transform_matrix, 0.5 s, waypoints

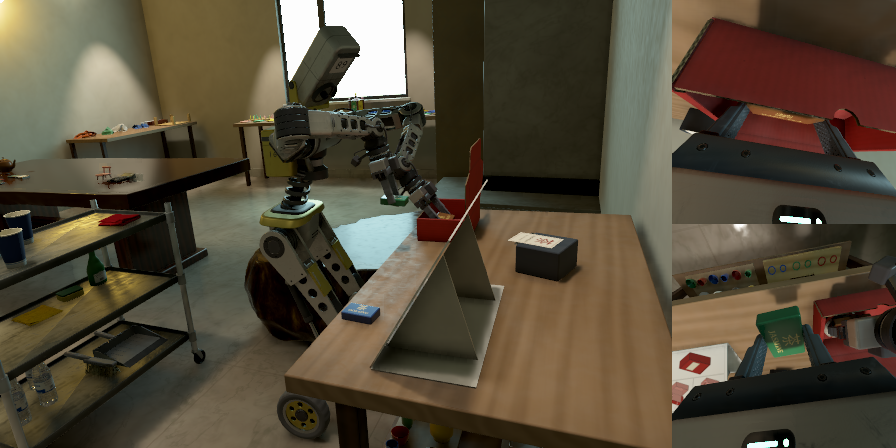R 371 -215 163, 27 0 -96, 0 100 0, 49. L 487 -60 55, 64 -4 -77, 6 100 0, 89. Base. Camera 736 -1606 537, -35 89 -30, 94 34 -8
right matrix: -0.962 -0.002 0.273 0.371 -0.002 1.000 0.001 -0.215 -0.273 0.000 -0.962 0.163; gripper: 0.049
left matrix: -0.768 0.057 0.638 0.487 0.045 0.998 -0.035 -0.060 -0.639 0.002 -0.769 0.055; gripper: 0.089
base: 0.000 0.000 0.000

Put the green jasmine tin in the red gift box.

right matrix: -0.962 -0.002 0.274 0.371 -0.002 1.000 0.001 -0.215 -0.274 0.000 -0.962 0.163; gripper: 0.044
left matrix: -0.768 0.058 0.638 0.487 0.045 0.998 -0.036 -0.059 -0.639 0.001 -0.769 0.043; gripper: 0.085
